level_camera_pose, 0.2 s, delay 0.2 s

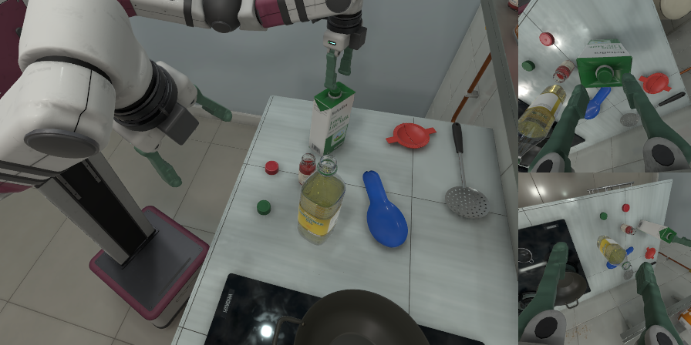R -103 327 291, 19 93 32, 61 -36 70, 96. L 158 492 636, 3 100 -3, 62 1 78, 49. Camera 742, -4 81 59, 100 5 0
R474582323519593532561464570096 L540623409503600497562501578049

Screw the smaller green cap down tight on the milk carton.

L540624409503600497562501578049
